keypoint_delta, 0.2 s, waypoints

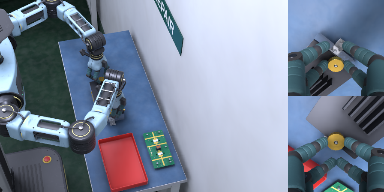R -77 1483 1144, -1 100 0, 52 1 86, 21, tips 19 -18 131, 19 19 131, -19 7 127, -19 -7 127. L -162 1484 1353, 0 100 0, 55 0 84, 18, tips 19 17 131, 19 -17 131, -19 -20 132, -19 19 132. Base. Camera 2349, 2 77 64, 100 -3 0

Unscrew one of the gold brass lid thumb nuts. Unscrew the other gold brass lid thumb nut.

R502500511526499511476499493t500509497i500486495m500499499r500501499 L498501488474499511524499489t500500500i500500500m500506498r500494498 B500500500
